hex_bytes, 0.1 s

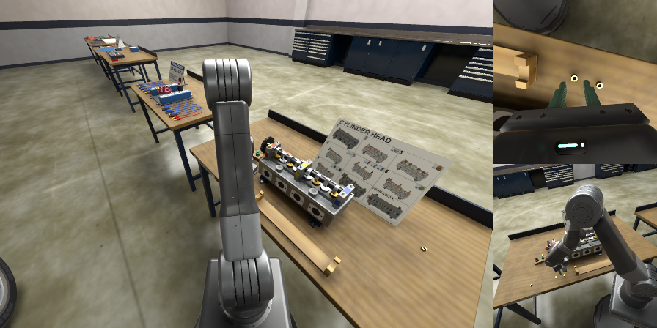R -4 649 609, 0 100 -1, -84 0 54, 33. Base. Camera 703, 0 66 75, 100 0 0

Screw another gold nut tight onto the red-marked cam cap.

7FD80180C7FA7F67F4B3A800800800
